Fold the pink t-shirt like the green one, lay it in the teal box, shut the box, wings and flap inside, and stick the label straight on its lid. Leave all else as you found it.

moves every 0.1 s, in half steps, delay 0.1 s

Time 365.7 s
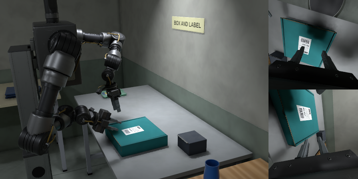C517 R475655582576550542543413524030e400626495 L470653629519597489462518591059e469560692

done
